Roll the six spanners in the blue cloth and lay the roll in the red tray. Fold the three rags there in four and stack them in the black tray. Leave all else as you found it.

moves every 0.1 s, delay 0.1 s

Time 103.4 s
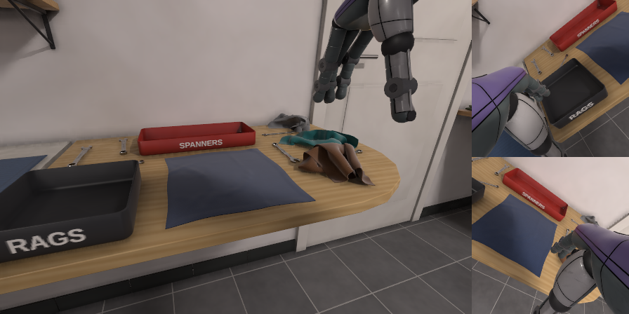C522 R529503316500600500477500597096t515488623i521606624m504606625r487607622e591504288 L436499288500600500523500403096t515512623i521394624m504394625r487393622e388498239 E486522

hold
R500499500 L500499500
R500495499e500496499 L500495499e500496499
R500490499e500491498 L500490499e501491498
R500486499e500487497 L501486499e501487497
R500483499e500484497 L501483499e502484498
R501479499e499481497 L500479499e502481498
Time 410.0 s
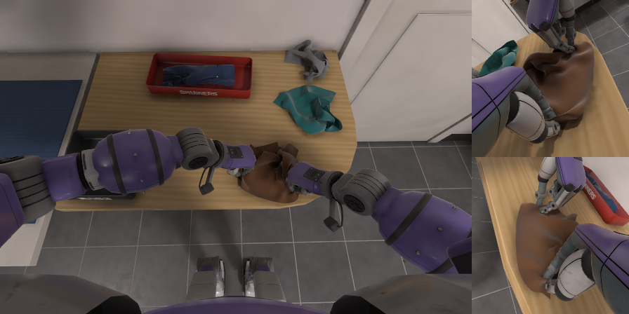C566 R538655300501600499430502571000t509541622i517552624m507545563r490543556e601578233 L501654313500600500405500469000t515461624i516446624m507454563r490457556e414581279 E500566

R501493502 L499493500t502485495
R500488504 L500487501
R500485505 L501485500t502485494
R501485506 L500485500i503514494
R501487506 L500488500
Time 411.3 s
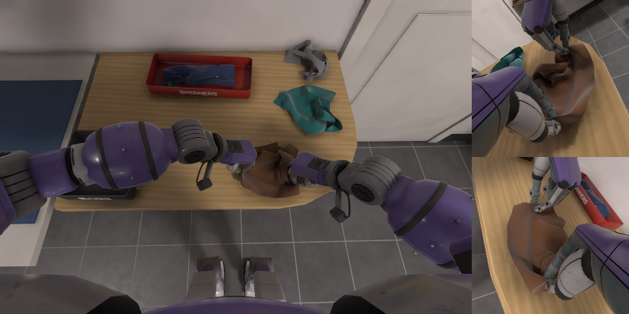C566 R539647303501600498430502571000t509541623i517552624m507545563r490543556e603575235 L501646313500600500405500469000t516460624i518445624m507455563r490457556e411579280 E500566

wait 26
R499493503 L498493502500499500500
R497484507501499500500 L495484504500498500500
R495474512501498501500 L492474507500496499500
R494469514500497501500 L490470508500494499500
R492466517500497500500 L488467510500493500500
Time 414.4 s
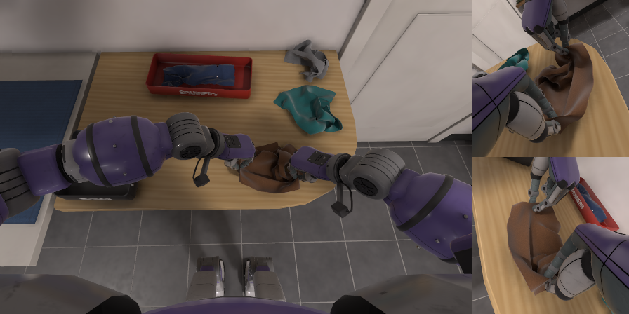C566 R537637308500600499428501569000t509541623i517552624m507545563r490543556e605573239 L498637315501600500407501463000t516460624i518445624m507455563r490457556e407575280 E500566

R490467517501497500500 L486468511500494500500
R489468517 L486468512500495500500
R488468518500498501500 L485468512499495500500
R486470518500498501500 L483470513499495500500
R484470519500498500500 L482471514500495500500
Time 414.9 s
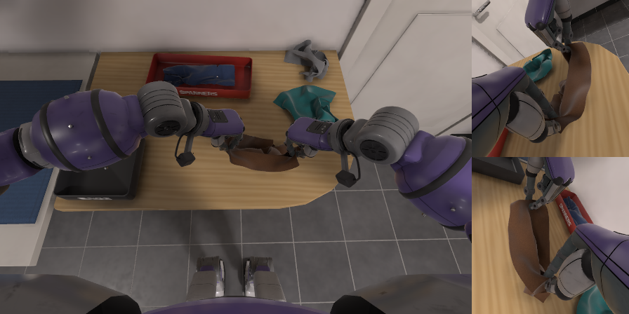C566 R531620317500600500425499566000t509541623i517552624m507545563r490543556e603574250 L490620321501600500411500454000t516460624i518445624m507455563r490457556e400568281 E500566

R481471519500498500500 L480472515500496500500
R480472519500498500500 L480473516500496500500
R480473520500498500500 L479473516500496500500
R479473521500498500500 L478472517500496500500
R478474520 L478474517499496500500e488479501
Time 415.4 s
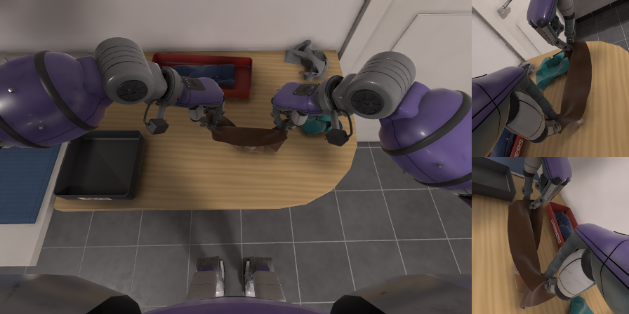C566 R522606326500600500423500564000t509541623i517552624m507545563r490543556e594577267 L480606329501600501415501448000t516460624i518445624m507455563r490457556e393558281 E500566

R478474521500499500500 L478475517499495500500
R478475522500499500500 L477475517500495501500
R479477521500499500500 L477477516500495501500
R482481517 L481482514500496500500
R487487512 L487487510500497500500
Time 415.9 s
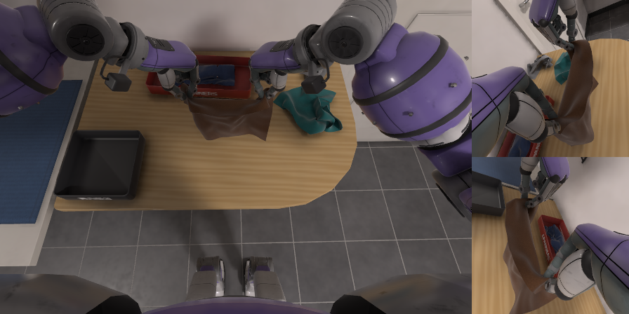C566 R511594337500600500422500562000t509541623i517552624m507545563r490543556e583576283 L469594338500600500419500441000t516460624i518445624m507455563r490457556e388550281 E500566

R493493506 L493493505500498500500
R498497502
hold
R500500500
hold
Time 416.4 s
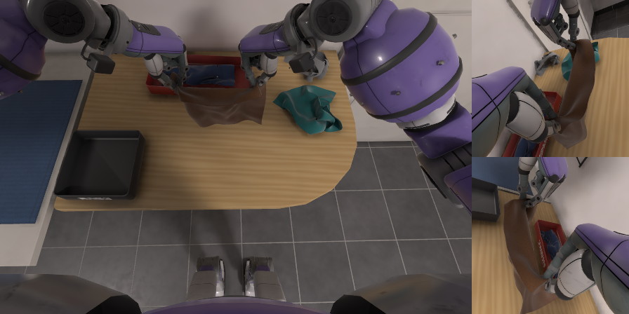C566 R508591340500600500422500562000t509541623i517552624m507545563r490543556e581575286 L466591340500600500421500439000t516460624i518445624m507455563r490457556e387549281 E500566

hold
hold
hold
hold
hold
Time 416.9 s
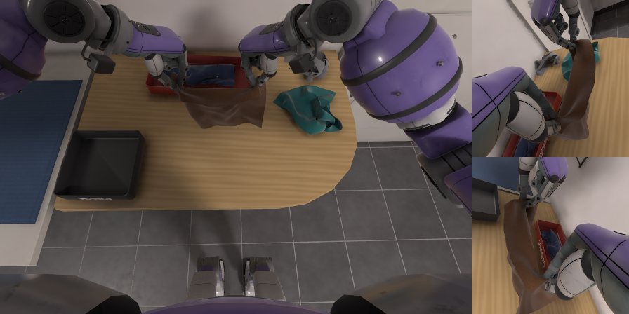C566 R508591340500600500422500562000t509541623i517552624m507545563r490543556e581575286 L466591340500600500421500439000t516460624i518445624m507455563r490457556e387549281 E500566

hold
hold
hold
hold
hold
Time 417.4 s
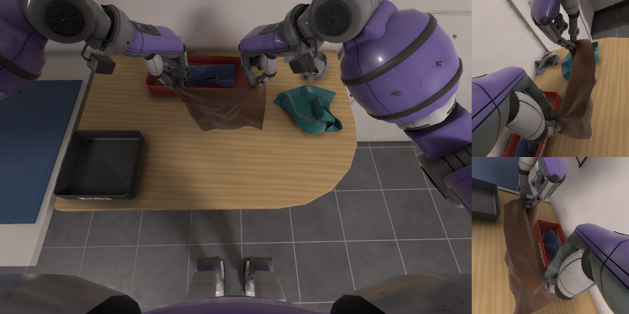C566 R508591340500600500422500562000t509541623i517552624m507545563r490543556e581575286 L466591340500600500421500439000t516460624i518445624m507455563r490457556e387549281 E500566

hold
hold
hold
hold
hold
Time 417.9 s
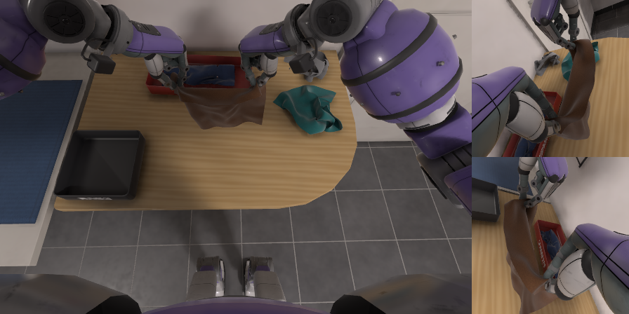C566 R508591340500600500422500562000t509541623i517552624m507545563r490543556e581575286 L466591340500600500421500439000t516460624i518445624m507455563r490457556e387549281 E500566

hold
hold
hold
hold
hold
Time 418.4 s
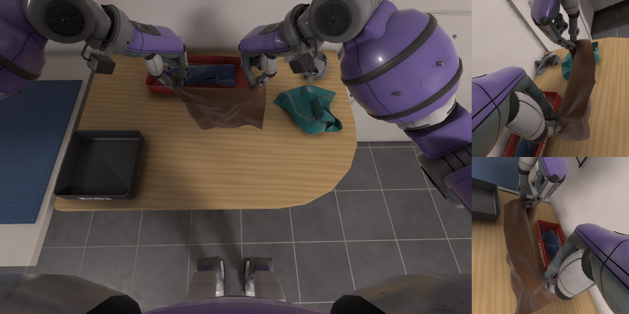C566 R508591340500600500422500562000t509541623i517552624m507545563r490543556e581575286 L466591340500600500421500439000t516460624i518445624m507455563r490457556e387549281 E500566

hold
hold
hold
hold
hold
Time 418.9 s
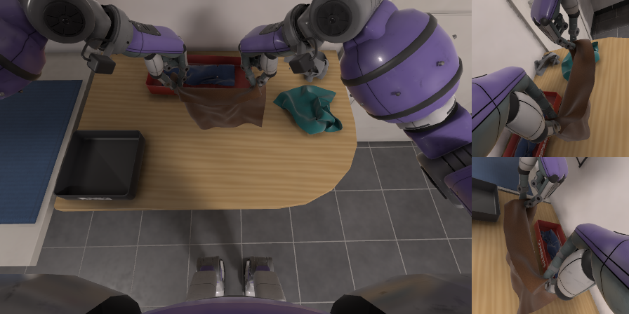C566 R508591340500600500422500562000t509541623i517552624m507545563r490543556e581575286 L466591340500600500421500439000t516460624i518445624m507455563r490457556e387549281 E500566

hold
hold
hold
hold
hold
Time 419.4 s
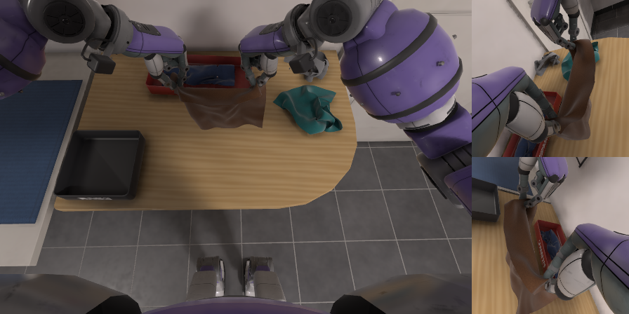C566 R508591340500600500422500562000t509541623i517552624m507545563r490543556e581575286 L466591340500600500421500439000t516460624i518445624m507455563r490457556e387549281 E500566

hold
hold
hold
hold
R500501499500502500500 L500501499500497500500
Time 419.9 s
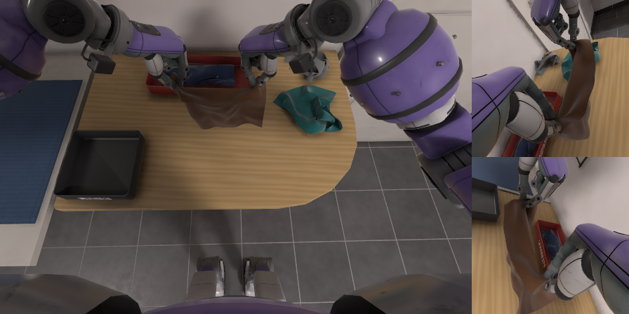C566 R508591340500600500422500562000t509541623i517552624m507545563r490543556e581575286 L466591340500600500421500439000t516460624i518445624m507455563r490457556e387549281 E500566

R500502498500504500500 L500502498500494500500
R500504496500507500500 L500504496500491500500
R500505494500509500500 L499505494500488500500
R500505493500510500500 L499505494500487500500
R500505494500511500500 L499505494500486500500
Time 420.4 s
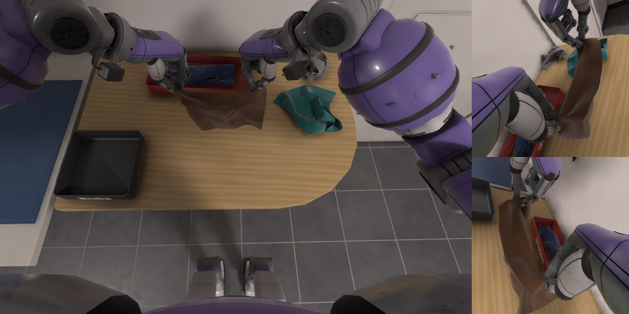C566 R508593338500600500431500572000t510541623i517552624m507545563r490543556e580577283 L466593338500600500433500426000t515460624i518446624m507455563r490457556e387550279 E500566

R500506494500511500500 L500505494500486500500
R500506494500511500500 L499505494500486500500
R500506494500510499500 L499505494500487501500
R500505494500510499500 L499505494500487501500
R501505494500511500500 L500506494500487500500
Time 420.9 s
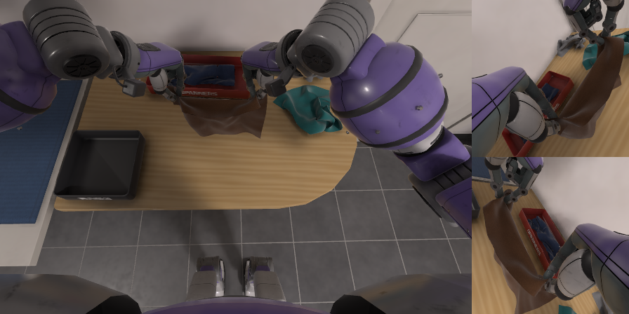C566 R508596335500600500444500583000t510541623i517552624m507545563r490543556e579581280 L465595335500600500451500413000t515460624i518446624m507455563r490457556e387554277 E500566

R500505494500510500500 L499506495500487500500
R500504495500508500500 L500504495500489501500
R500504497500506500500 L500503497500492501500
L500502498500496500500
hold
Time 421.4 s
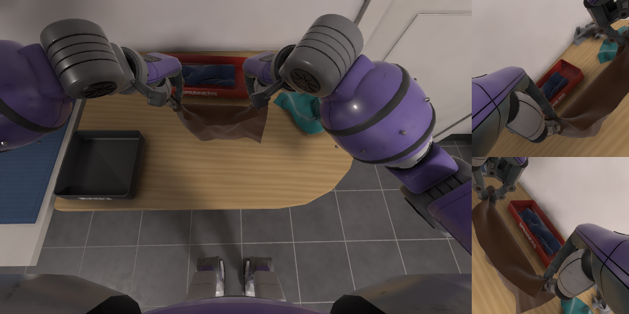C566 R508598332500600500457500590000t510541623i517552624m507545563r490543556e577584277 L465598332500600500469500405000t515460624i518446624m507455563r490457556e389557277 E500566

hold
hold
hold
hold
R500500500500501500500
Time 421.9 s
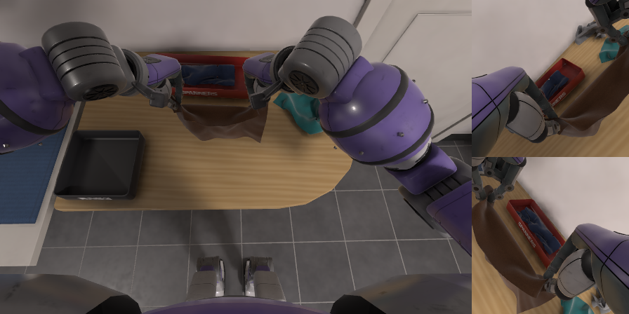C566 R508598332500600500457500590000t510541623i517552624m507545563r490543556e577584277 L465598332500600500469500405000t515460624i518446624m507455563r490457556e389557277 E500566

hold
hold
hold
hold
hold
